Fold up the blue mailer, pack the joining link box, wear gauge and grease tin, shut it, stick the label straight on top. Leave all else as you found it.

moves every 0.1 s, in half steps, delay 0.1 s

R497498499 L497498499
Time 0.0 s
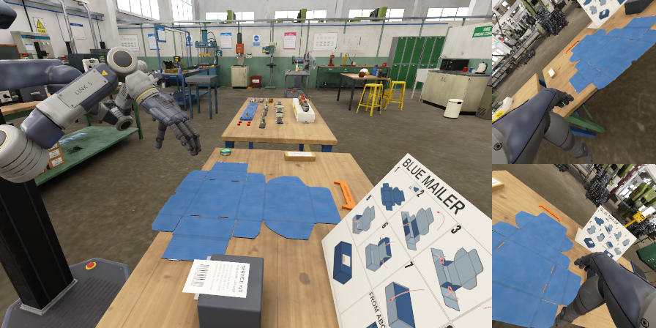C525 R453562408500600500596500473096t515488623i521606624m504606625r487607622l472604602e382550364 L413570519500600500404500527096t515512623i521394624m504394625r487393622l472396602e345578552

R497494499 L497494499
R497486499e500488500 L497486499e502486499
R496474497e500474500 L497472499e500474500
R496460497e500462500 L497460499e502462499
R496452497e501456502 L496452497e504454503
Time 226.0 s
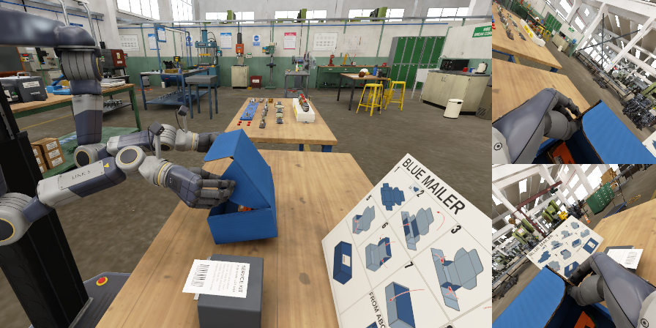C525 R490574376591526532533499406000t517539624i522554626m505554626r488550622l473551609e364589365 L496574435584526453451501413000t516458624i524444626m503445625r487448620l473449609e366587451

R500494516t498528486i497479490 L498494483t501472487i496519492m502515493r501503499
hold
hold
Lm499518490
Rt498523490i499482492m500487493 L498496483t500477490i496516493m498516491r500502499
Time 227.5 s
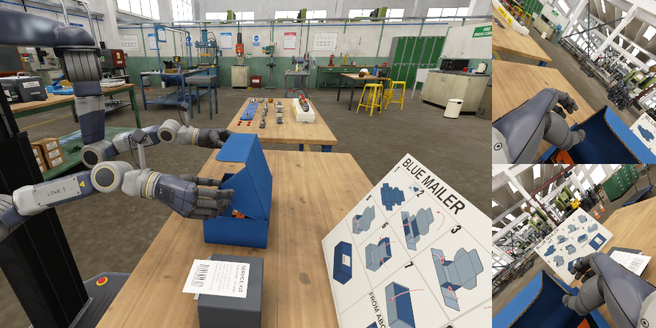C525 R486574370582525552553501415047t515516625i521580625m505576626r488575622l472577610e357589364 L493574442572525435433500426046t515482625i523421625m506421626r487423621l472423610e365589462

R489502472500476500500 L491502525500524500500m499499500r500497500
R490502474500472500500 L493502524498528501500
R493502474502468499500 L496500525497532499500l500499500
R495500473504466498500 L497498527499534498500
R495498473502464499500 L498498526499534498500
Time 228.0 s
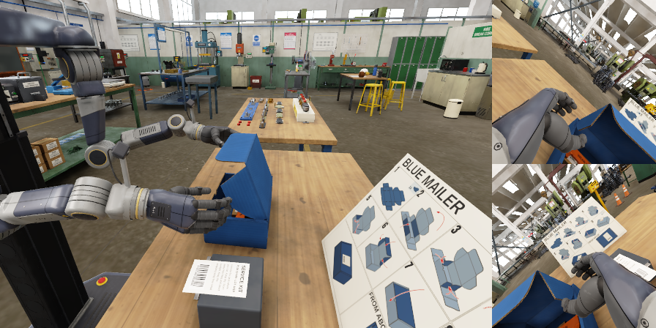C525 R483575363566524571573502432053t515513624i521581625m504581626r488581622l472584609e358589364 L491575449553524418416499446053t515487624i521419625m504419626r487419621l472417609e368589462

R495496475497464499500 L503496526501534497500
R502492478491468500500 L510494526506534499500
R515486478488470502500 L522488527512532500500
R534480475484470504500 L537480525517532502500
R548476471481470506500 L550474521520530503500
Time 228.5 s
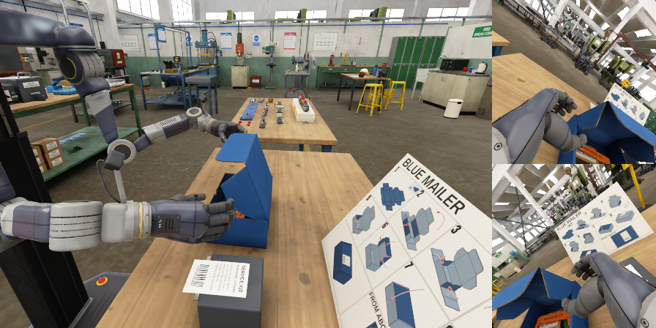C525 R484573357541529586590499457053t515513624i521581625m504581626r488581622l472584609e372588358 L493573455525529408403501474053t515487624i521419625m504419626r487419621l472416609e389585457

R555474472480470509500 L557472517521530505500
R553474476480470509500 L556476510523530504500
R548480483481470506500 L551482502522530502500
R541488500481470503500 L542488486519530501500
R539492522483470502500 L536492466518530499500
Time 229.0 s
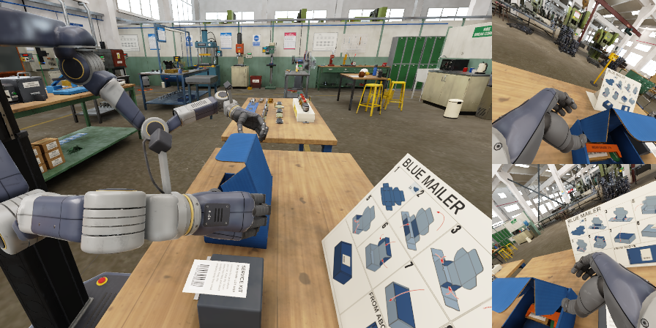C525 R498569351513547587599500485053t515513624i521581625m504581626r488581622l472584609e397574342 L508568458497547412400500504053t515487624i521419625m504419626r487419621l472416609e417569466

R539496547485468501500 L530496447517530498500
R538498566486468499500 L526498431514532497500
R530498559488476500500 L517500440510524497500
R512498530 L507500471
R499498507497498499500 L498498492502502499500
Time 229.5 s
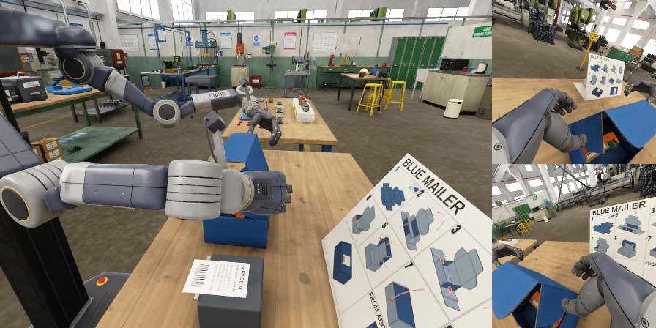C525 R507568363490557581599501512053t515513624i521581625m504581626r488581622l472584609e413557340 L514568445476557422404500529053t515487624i521419625m504419626r487419621l472416609e429554470

hold
hold
B503504497
B511513488
B520523478
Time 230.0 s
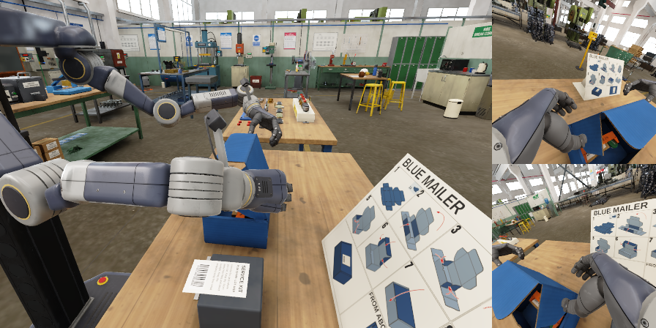C525 R507568363491557581599500511053t515513624i521581625m504581626r488581622l472584609e414557340 L515568444475558422405500530053t515487624i521419625m504419626r487419621l472416609e430553470

B524528473
R505502509500500500500 B521525477
B512515487
hold
hold
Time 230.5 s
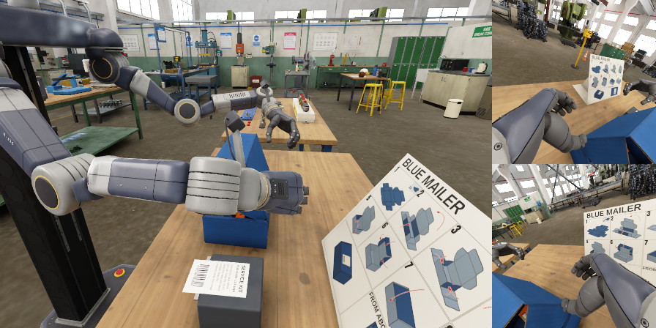C525 R515569363496558582600500504053t515513624i521581625m504581626r488581622l472584609e419557346 L529569443469557424407500537053t515487624i521419625m504419626r487419621l472416609e445553474

hold
hold
R507502508
hold
hold
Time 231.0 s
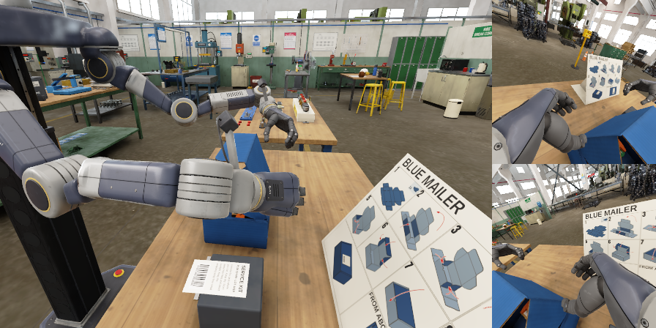C525 R514569362496557582600500504053t515513624i521581625m504581626r488581622l472584609e419557346 L527569442470558424407500537053t515487624i521419625m504419626r487419621l472416609e445553473

hold
hold
R475502513500494500500 L469504494500504500500
R457508530500490500500 L444510490500508500500
R457510535500486500500 L443512483500510500500
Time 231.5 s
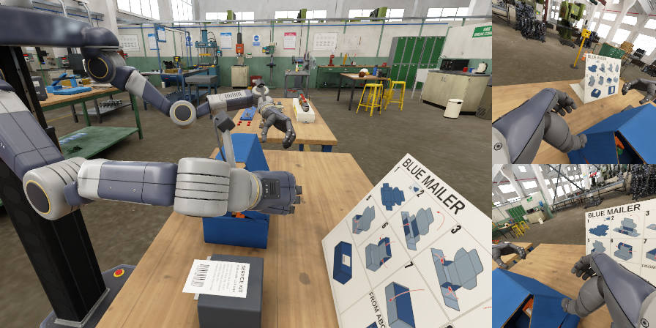C525 R510569363494557582600500507053t515513624i521581625m504581626r488581622l472584609e418558346 L523569441468558425408500539053t515487624i521419625m504419626r487419621l472416609e443555473

R468508533500486500500 L456508478498512501500
R480508534500486500500 L469508473498512501500
R488510536500488500500 L477510471500512500500
R492510536500492500500 L481512469500508500500
R494512535 L483514468499504498500
